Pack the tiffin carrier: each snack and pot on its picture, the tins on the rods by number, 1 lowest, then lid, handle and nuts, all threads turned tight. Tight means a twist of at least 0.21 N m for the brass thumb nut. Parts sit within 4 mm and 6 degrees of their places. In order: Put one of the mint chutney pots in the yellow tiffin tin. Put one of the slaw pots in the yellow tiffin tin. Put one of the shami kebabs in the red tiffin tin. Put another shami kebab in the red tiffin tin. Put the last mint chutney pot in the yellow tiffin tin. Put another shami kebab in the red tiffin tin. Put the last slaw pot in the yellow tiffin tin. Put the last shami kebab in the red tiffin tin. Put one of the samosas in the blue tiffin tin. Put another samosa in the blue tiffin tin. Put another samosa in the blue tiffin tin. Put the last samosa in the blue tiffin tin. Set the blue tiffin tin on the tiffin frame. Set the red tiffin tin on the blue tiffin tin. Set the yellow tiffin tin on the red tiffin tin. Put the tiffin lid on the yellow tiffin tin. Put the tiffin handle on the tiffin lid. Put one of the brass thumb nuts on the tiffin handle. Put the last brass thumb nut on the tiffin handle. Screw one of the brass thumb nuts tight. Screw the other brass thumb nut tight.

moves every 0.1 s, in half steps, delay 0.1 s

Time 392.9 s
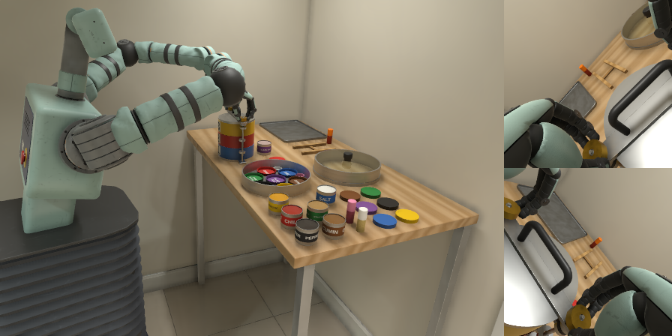C523 R494586563501600501589499545020t511523604i520556605m505554604e485544476 L481586601499600501405500470019t514476604i520445605m505444605e386540605

R499496502501590498500t504506499i499497500m500499500 L499496502498586499500t499483494i499507498m500508497
R500498500500590500500t504505499i499498500 L500496500498586499500t499487496i499505499m500506498
R501498498500590500500m500499500 L501496498498586499500t498489497i500504499m500505498
R501498498501584498500 L499496497498580499500t498491498i500504499e553528484
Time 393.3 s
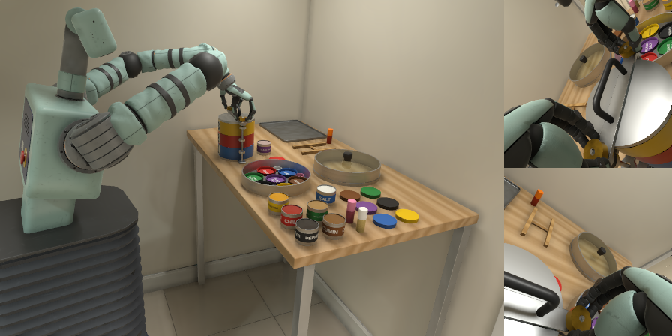C523 R494586564501600500597500478022t511521604i520556605m505555605e471538491 L481586601500600501406500535020t514477604i520444605m505443605e387551608

R498496499501552498500t504508499 L500496496498552499500t498492498i500503499m500504498
R498496496501518498500t504509498i499496498m500498499
Rt504510498i499495498m500496499
Lt498488497i499504499m500505499
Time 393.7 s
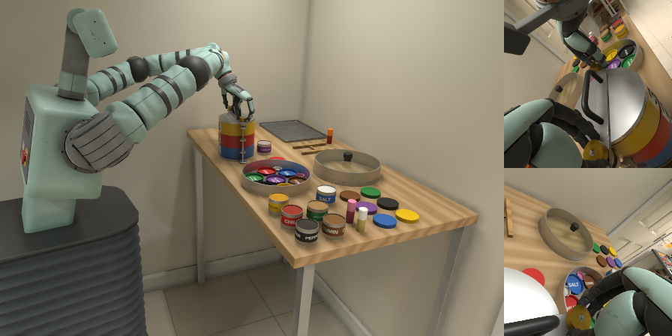C523 R494586564502600500586499448022t512522604i520557605m505556605e461541501 L481586602501600500421501562021t513478604i520445605m505443605e394555606

Rt503508498i500496499m500497499 Lt499490497i499503499m500504499
R499496497500498500500t501503500i500499500m500499500 L500496496502498501500t500497500i500501500m500501500
R499496497500494500500t500499500i500501500m500501500 L500496496502494501500t500501500i500499500m500499500
R499496494500486500500t500498500i500501500m500502500 L499496494500486500500t500501500i500498500m500498500
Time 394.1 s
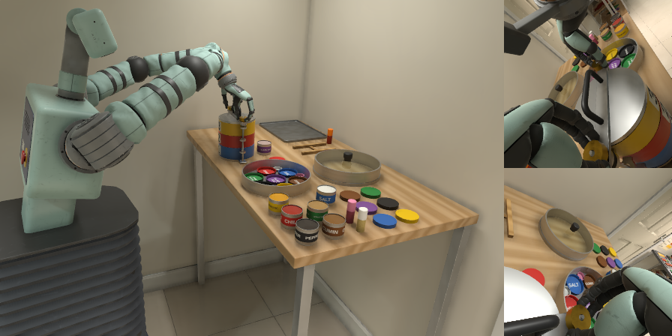C523 R494586564502600500586499449023t512521604i520557605m505556605e461541501 L481586602500600501421500561022t513479605i520445605m505443605e394554606

R499498494500472500500t500498500i500502500m500502500 L499496497500474500500t500501500i500497500m500498500
R499498497498446499500t500498500i500503500m500503500 L499496497500448500500t501502500i500497500m500497500
R500496496498422499500t500496500i500504500m500504500 L498496496500422500500t501504500i500496500m500496500
R499496494500410500500m500504500 L497496493498412499500m500498500
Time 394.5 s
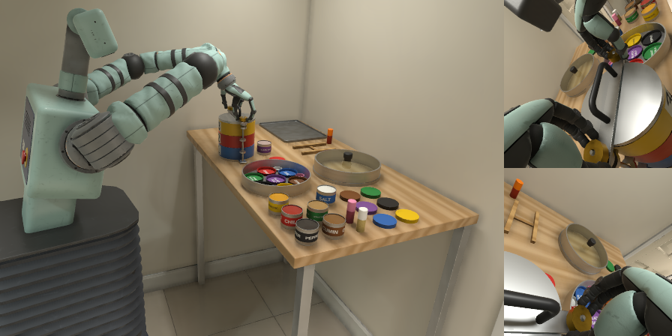C523 R494586564502600500598498479028t512519604i520560605m505558605e467538495 L482586602500600501406500533027t513481605i520442605m505440605e389552608

R497496493499408502500m500503500 L499496494498412499500t500502500m500498500
R499496497499410502500m500502500 L499498497499412502500i500498501
R501498498500410500500t501500500 L499498497499410502500
R499498497500408500500 L499496497500410500500t499500500e533452462
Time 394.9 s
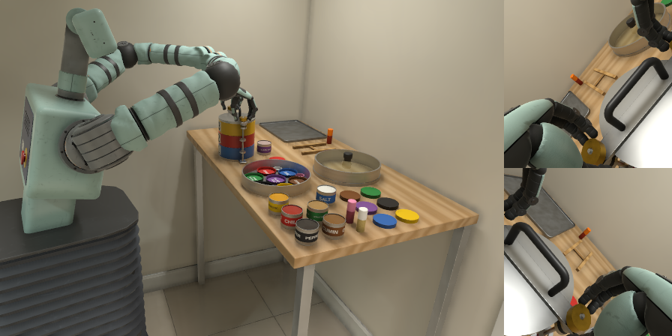C523 R494586564502600500588498547034t512516604i520562605m505562605e482541480 L481586601500600499406499467033t514484605i520439605m505438605e385542606

R500498496499408502500 L499496497500410500500i500499500
R500498496499408502500 L499494497500410500500
R499498497500416500500 L499496497500416500500
R501498498502448501500 L498496499502448501500
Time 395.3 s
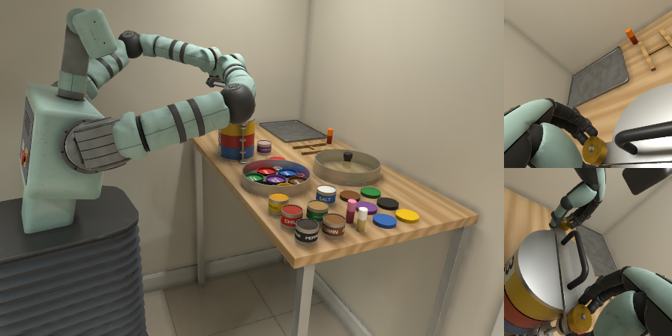C523 R494586564502600500545499589034t513516604i520562605m505562605e491552469 L481586601501600499441499419034t513484605i520438606m505438605e393532597

L498496499502482501500
R496498500
hold
hold
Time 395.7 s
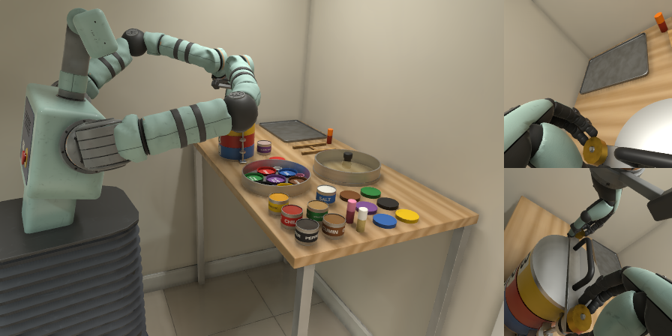C523 R494586564502600501523498597034t513516604i520562605m505562605e492557468 L482586601501600500461500408034t513484605i520437605m505438605e398530592

hold
R500498500t500506500i500495500m500494500 L500498500t500494500i500506500m500505500
R501498503t500511500i500489500m500489500 L501498503t500489500i500512500m500511500
R499496502498498499500t500505499i500498499m500498499 Lt500494499i500503499m500502499
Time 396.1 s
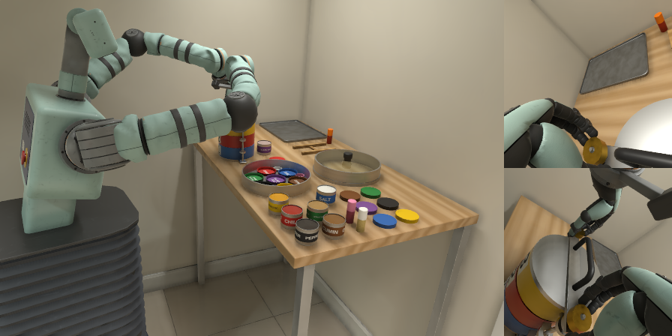C523 R495586564502600501523498597028t513519604i520560605m505560605e492557468 L482586602501600500461500408029t513481605i520440606m505440605e398530592

Rt501516495i499493498m500494497 Lt501484495i499507498m500507497
R497496498500500500500t503529488i498488496m500489494 Lt503471487i498512495m500512494
Rt505536482i498483494m499484493 Lt505464482i498518493m500517492
R498496499t505534483i498483494 Lt505467483
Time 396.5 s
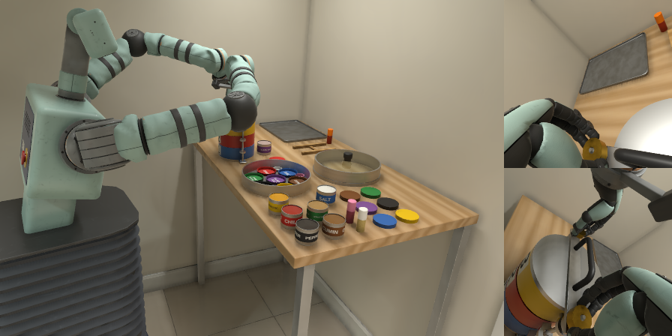C523 R495586564502600501523499597020t513524604i520557605m505556604e492557469 L482586602501600500461500408020t512475604i520444605m505442605e398530592

Rt505535483i497481494m499483493 L498496499500504500500t505466483i497518494m499519492
L498496499500530500500
Rt505535482 L498494499500556500500
Ri498481493 L498496499501566498500e464526539
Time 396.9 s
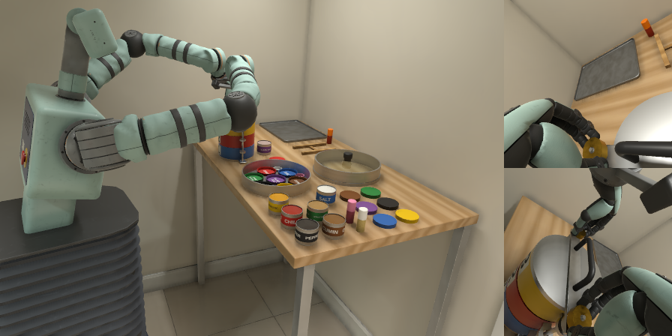C523 R494586564502600501523499597019t513524604i520556605m503554604e492557469 L482586602500600500447500415019t513475604i520444605m505443605e396531594

L498496499501566498500
L498494499500564500500
L499496497498562499500
L499496497498558499500
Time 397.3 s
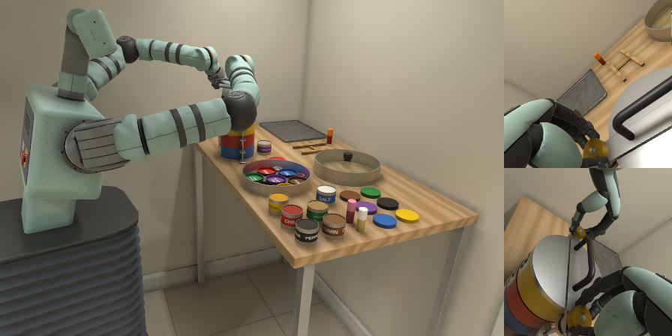C523 R494586564502600501523499597018t513524604i521555605m503554604e492557468 L482586602500600500413500451019t514475604i520444605m504444605e388537602

L499494497501556498500
L499494497501554498500
L499496497500550500500
L500496496500548500500
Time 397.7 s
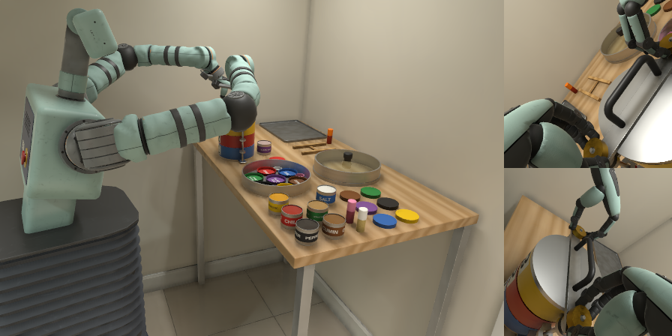C523 R494586564502600501523499597018t513524604i521555605m503554604e492557469 L482586602501600499400501491019t515476604i520444605m504444605e384544607

L500496496501546498500
L500494496501544498500t502465482i498518493
L499494494500542500500
L499496494500538500500e528512494
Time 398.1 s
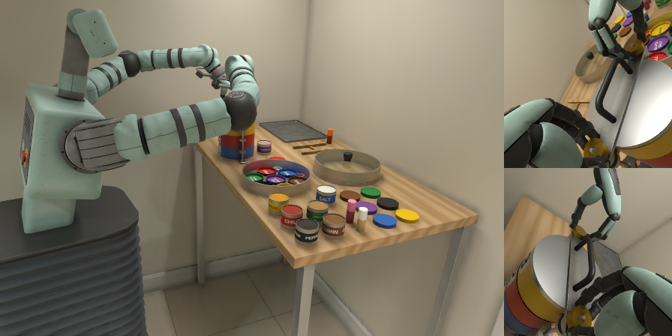C523 R494586564502600501523499597018t513524604i521555605m503554604e492557468 L482586602501600499403501525018t515476604i520445605m504444605e386550608

L500496493500534500500
L500494493502522501500
hold
Lt501465481
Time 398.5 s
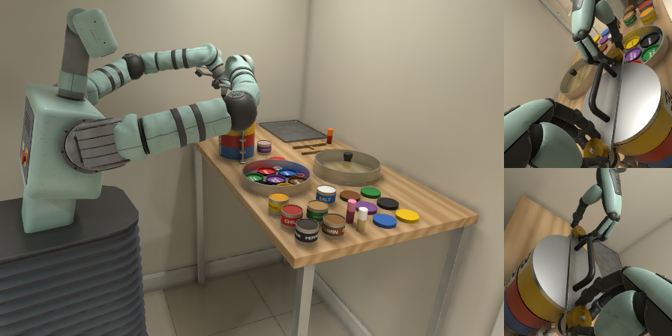C523 R495586564502600501523499597018t513524604i521555605m503554604e492557468 L482586602501600499410501544018t515476604i521445605m504444605e389552608

hold
L499494494500498500500
Rt503536482 L499494494500484500500
R499496497500506500500 L500494493500474500500
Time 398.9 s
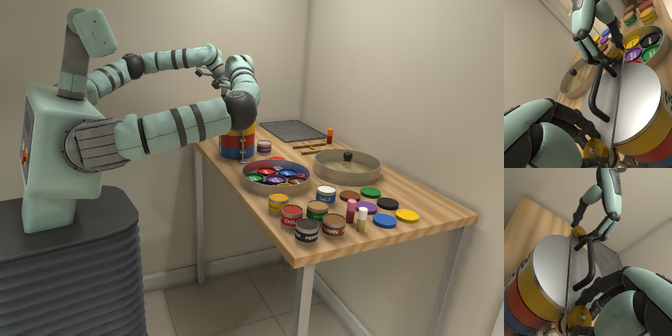C523 R495586564502600501523499597018t513524604i521555605m503554604e492557468 L482586602501600499409501542018t514476604i521445605m504444605e389552608

R499496497500530500500 L500494493500480500500
R499496497503556499500
R499496497503566499500
R499496497502564501500
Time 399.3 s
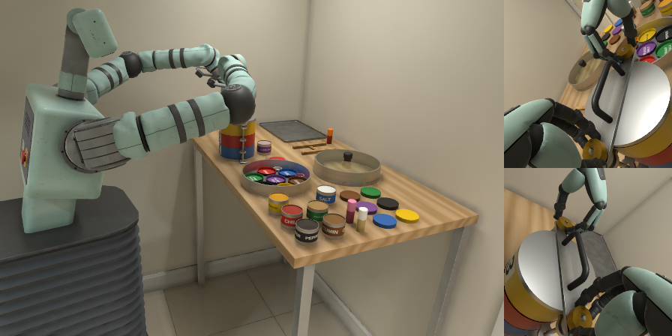C523 R494586564502600501550498587018t510524604i522554605m503555605e491553469 L482586602501600499405502531018t511475604i521446605m504443605e387551608

R499496497502562501500
R499496497500558500500
R499496497500556500500t508534483m502483492 L498494496
R499496497501554498500t508532485i496484494m502485493
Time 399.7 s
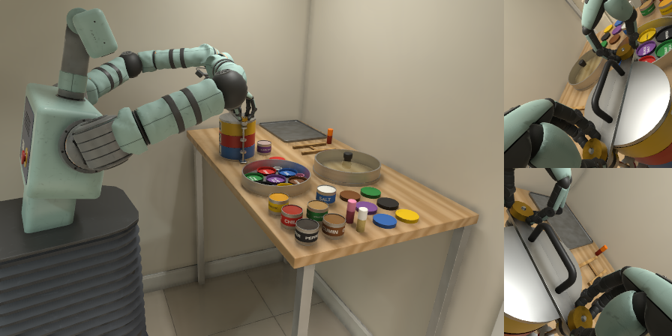C523 R495586564502600500583498556018t509524604i522554605m503555605e486545475 L482586602501600499405501531018t511475604i521446605m504443605e387551608

R499496497501550498500t507525490i496488495m501488495
R498496496502546501500t508528488i496486495
R498496496502544501500t509531486i496484494m499486494 Lt506466482
R498496496500542500500t508532485m499485493
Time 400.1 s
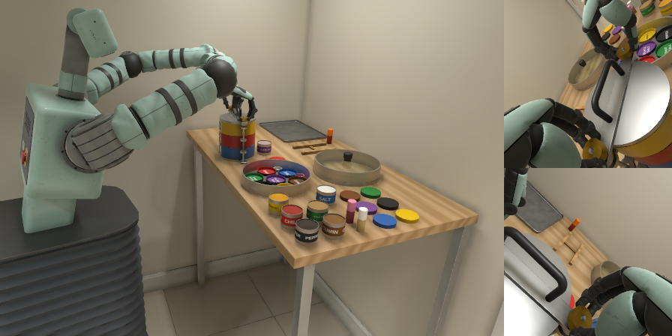C523 R495586564502600501598498521019t510524604i521555605m505556605e479540483 L482586602501600499405501531018t511475604i521446605m504443605e387551608

R498496496501538498500i496483493
R499496497501534498500
R498496496500520500500t508536482i497481492m500483492
hold
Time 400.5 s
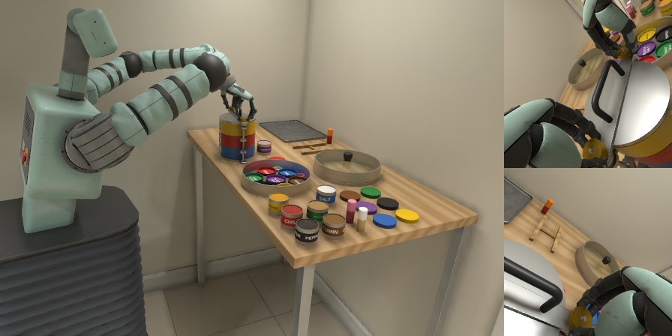C523 R495586565502600500600498496019t511524604i519555605m505555605e473538489 L482586602501600499405501531018t511475604i521446605m504443605e387551608

hold
Rt508536481
Rt506528488i497485495m498487495 Lt505473489i497513496m500514494
R499496497500490500500t502510498i499495499m499495499 Lt502490498i499504499m500505499
R499496497500482500500t500499500i500501500m500501500 Lt500501500i500499500m500499500
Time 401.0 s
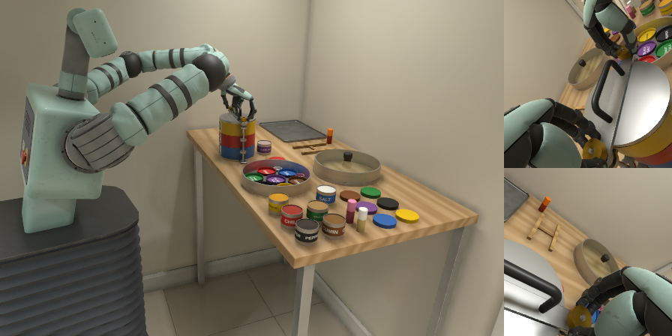C523 R495586564502600500600498493019t512524604i520555605m506556605e472538490 L482586602501600499405501531018t511475604i521446605m504443605e387551608

R499496494500484500500t500499500i500501500m501501500 L499496494502498501500i500499500m500499500
R498496496500490500500t500499500i500502500m501502500 L498496496502494501500t500501499i500498499m500498499
R499496497502486501500t499498500i500502500m501502500 L498496496500486500500t500501500i500498500m500498500
R499496497500472500500t500494500i500505500m501505500 L499496497500474500500t500506500i500494500m500495500
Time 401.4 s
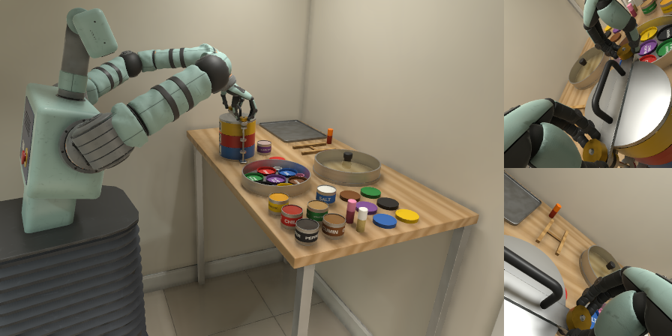C523 R495586564502600500600498504023t512521604i521558605m506557605e474539488 L482586602501600500405501530023t511478604i522444605m504441605e387550608

R498498496500444500500t500493500i500505500m500507500 L499496497500446500500t501507500i499493500m501494500
R499498494499420502500t501496500i500503500m499505500 L499496494499422502500t501505500i499495500m501497500
R500496496497408501500m499501500e552542440 L499496494499412502500i499499501m501500500
R500496496500406500500 L500496496500410500500m500502500
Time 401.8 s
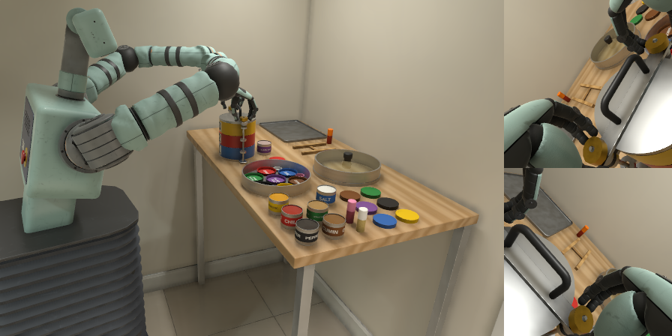C523 R494586565502600500590499543035t512515604i521563605m506564605e483543479 L482586602500600499400500490035t512484604i521437605m505435605e385544607

R499498497500406500500 L499496497500410500500i499501500m500502500
R501498498500412500500 L499496497500416500500t501500501e547460456
R501496498500446500500 L498496499500448500500
R499496497 L497496498500482500500
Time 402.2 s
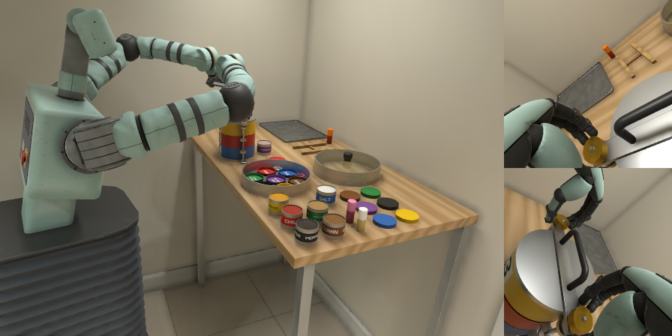C523 R495586564502600500541499591035t512515604i521563605m506563605e491553470 L482586602501600499428500431034t512485604i520438605m505437605e390534599

R496498500500496500500 L497498498500496500500
hold
hold
R499496497499502502500 L501496498500516500500
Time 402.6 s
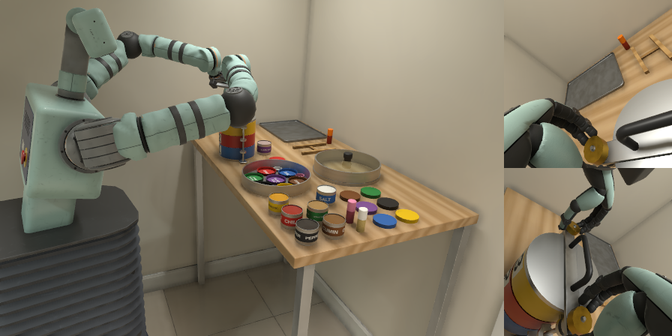C523 R495586565502600500533499594035t512515604i521563605m506563605e491555469 L482586602501600500434500425034t513484605i520438605m505438605e392533598

R501496498500504500500 L503496499500528500500
L501496503500520500500
hold
hold
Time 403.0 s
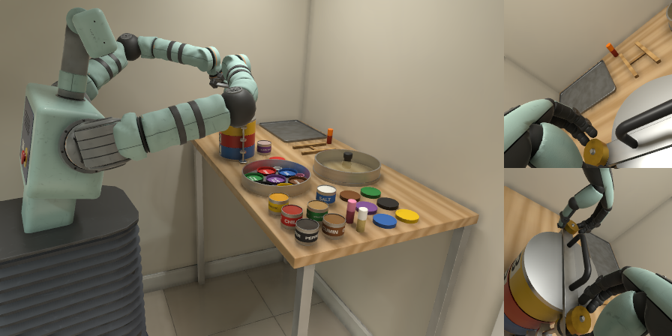C523 R495586565502600500534499594035t512515604i521563605m506563605e491554469 L483586602501600499425500434034t513484605i520438605m505438605e390535600

hold
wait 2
R497496498
hold
hold
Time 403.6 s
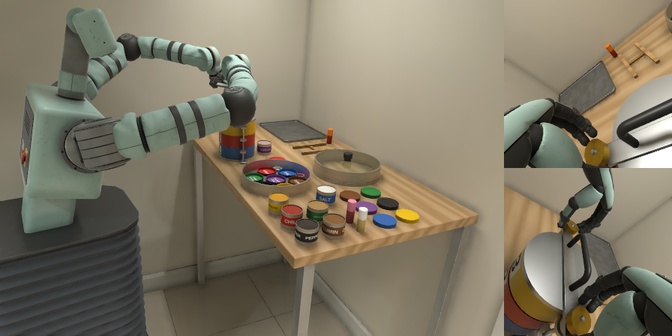C523 R495586565502600500534499594035t512515604i521563605m506563605e491554469 L483586602501600499424500435034t513484605i520438605m505438605e390535600

hold
Rt500506500i499494500m500494500 L498498496t500493500i500505500m500506500
R499496497500498500500t500511500i499489500m500489500 Lt500488500i500511500m500511500
Rt501505499i499497499m499498499 L498496496t500494499i500502500m500503499
Rt502516496i499493498m499493498 Lt501483495i499508498m500508497
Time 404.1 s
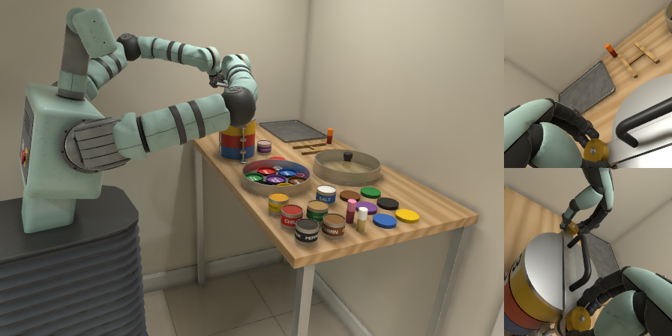C523 R495586565502600500534499594025t512520604i520558606m506558605e491554469 L482586602501600499424500435024t513479605i520442605m505442606e390535600

Rt503529488i498487495m499488494 Lt503470487i498514495m500514493
Rt504537482i498482493m499483492 Lt505463481i498519493m499519491
R498496499t504535483 Lt505465482
Rt504535483i498481493m500484493 L499496497500502500500t505465482i497519493m499520491
L499496497500514500500
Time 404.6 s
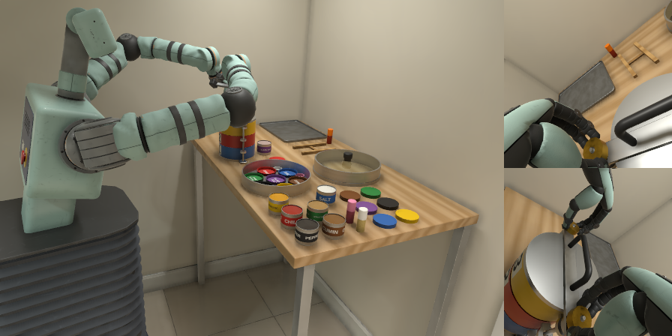C523 R495586564502600500534499594019t513524604i520555605m504556604e491554469 L482586602501600499424500435019t512475604i521444605m504443605e390535600

Rt504535482 L498496499500524500500
L498494499500528500500
L499496497500528500500
L499496497501526498500
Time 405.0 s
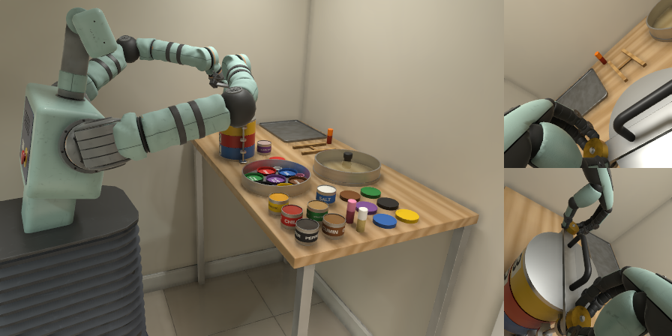C523 R495586564502600500534499594019t513523604i521555605m505555604e491554469 L482586602500600499415500447018t514475604i519444605m504444605e388537602

L498494496501526498500
L499496494500526500500
L500496496500526500500
L500494496500526500500t500465482m501517492
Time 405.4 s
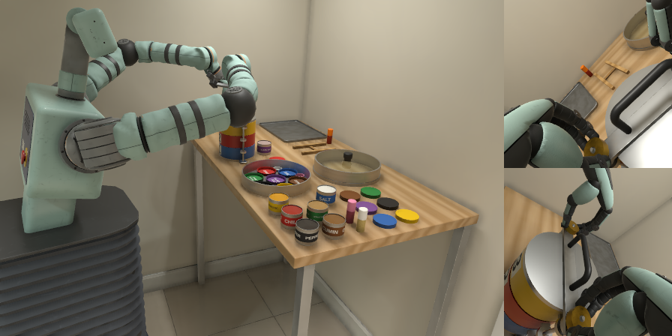C523 R495586564502600500534499594019t513523604i521555605m505555604e491554469 L482586602501600500406500465018t516475604i519444605m503445605e386540605

L499494494498524499500
L499496494498524499500
L499496494500524500500t499465482
L499496494500522500500
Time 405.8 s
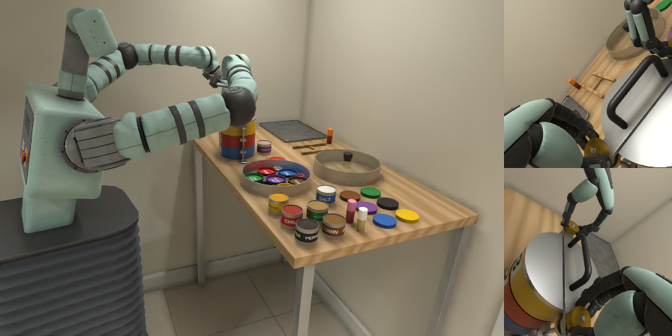C523 R495586564502600500534499594019t513523604i521554605m505555604e491554469 L482586603501600499402501483018t517476604i519444605m504445605e385543606

L499496494500522500500t498465482
L500496493501522498500
L499496494501520498500
L499494494500512500500
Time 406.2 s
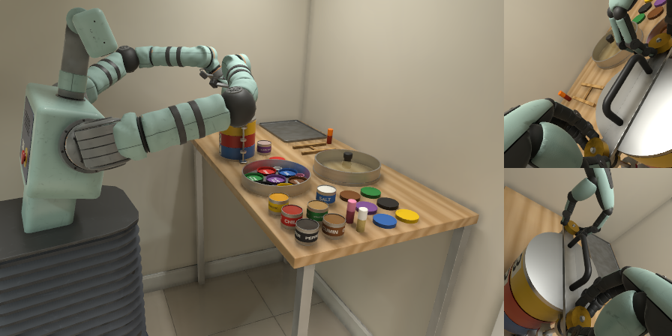C523 R495586564502600500534499594019t513523604i521554605m505555604e491554469 L482586603501600499400501499018t515476604i519444605m504445605e385546607

Le511498497
hold
Lt498465482
hold
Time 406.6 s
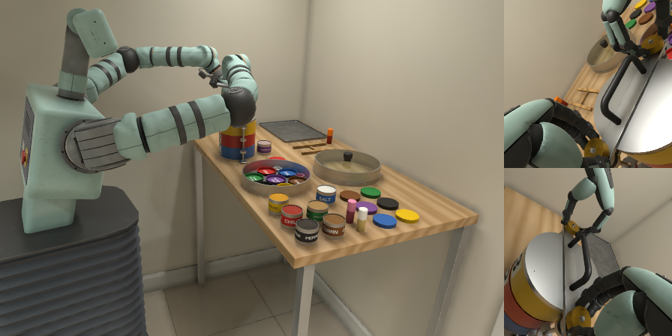C523 R495586564502600500534499594019t513523604i521554605m505555604e491554469 L482586603501600499400501504019t515476604i519444605m504445605e385546607

hold
L499496494500486500500
R497496498502502501500 L499496494500474500500
R497496498502516501500 L499494494500482500500
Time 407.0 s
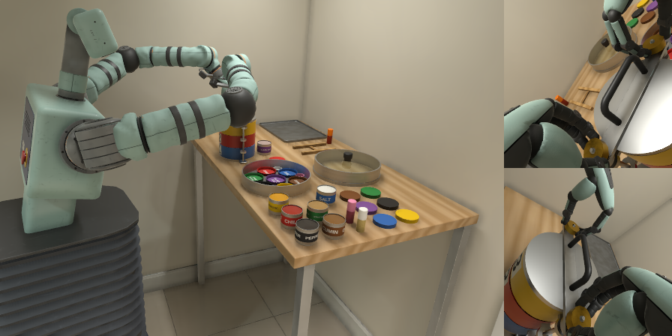C523 R495586565502600500534499594019t513523604i521554605m505555604e491554469 L482586602501600499400501500019t513476604i519445605m505444605e385546607

R498496499500530500500
R498496499500536500500
R499496497500538500500
R499496497501536498500
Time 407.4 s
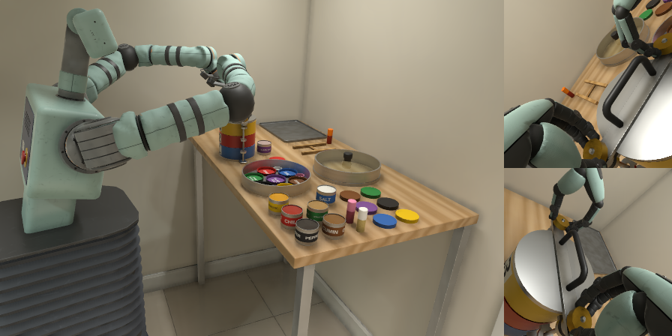C523 R495586565502600500548499588019t510524604i521554604m506556605e490551470 L482586602501600499400501492019t510475604i519445605m505443605e385544607

R499496497501534498500t510535482i496484494m498482491
R499496497502534501500
R500496496502532501500t513535482
R500496496500530500500
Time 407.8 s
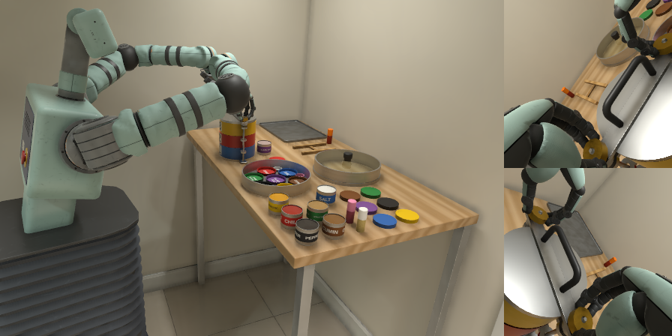C523 R495586565502600500572498569018t507524603i521554605m504556604e487547474 L482586602501600499400501492019t511475604i519445605m505443605e385544607

R499496497500530500500
R499496497501530498500
R499496497501528498500i496482493m501483492
R499494497500526500500 Lt504466483i498518493
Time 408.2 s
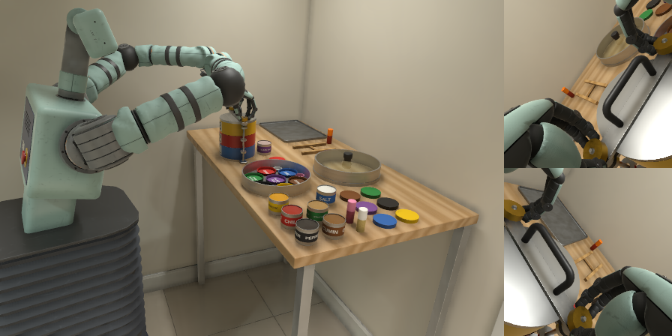C523 R495586565502600501586498551018t510524604i521554605m503555604e484544477 L482586602501600499400501492019t511475604i519445605m505443605e385544607

R499496497500526500500
R498496496500524500500
R498496496500524500500
R498496496501522498500
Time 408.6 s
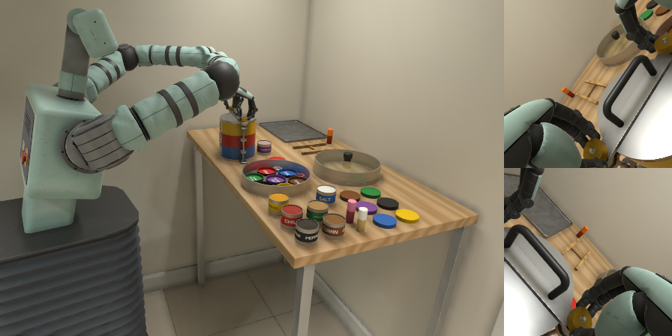C523 R495586565502600500594498534019t510524604i519555605m505556604e481541481 L482586602501600499400501492019t511475604i521445605m505444605e385544607

R500496496501520498500t512536482
R499496494500520500500
R499496494500518500500
R499496494500512500500
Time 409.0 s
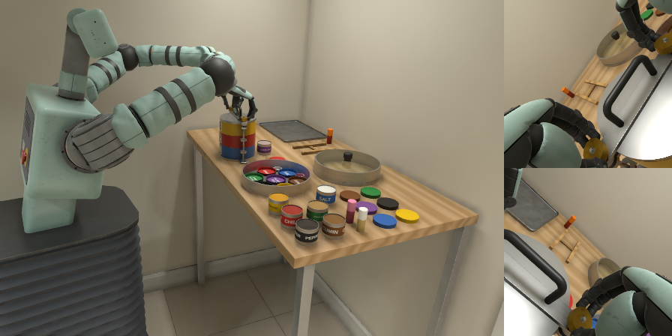C523 R495586565502600500598498518019t509524604i520555605m505556604e477539485 L482586602501600499400501492018t511475604i521445605m505444605e385544607

hold
Rt514536481
Lt504467484i497517493
hold
